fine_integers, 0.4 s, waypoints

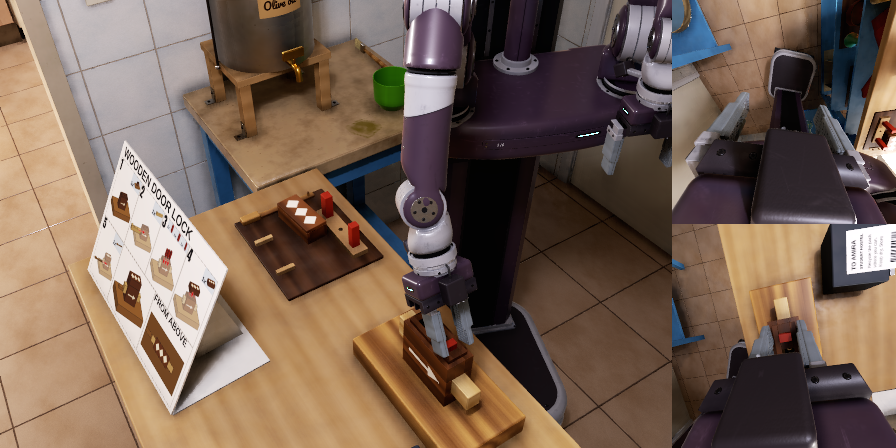R 506 -281 174, 43 15 -89, 36 -93 1, 36. L 267 103 275, 0 0 -100, 0 -100 0, 94. Base. Camera 1126 -513 1012, -73 8 -67, 15 99 -5
50574,-28055,17421,-29356,-5523,-7069,3580,26725,10306,27463,-31399,1,32,9400,0,0,0

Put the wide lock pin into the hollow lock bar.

35449,-31918,17108,-29369,-5496,-6913,3580,26655,10307,27488,-31406,1,12,9400,-2,1,-3
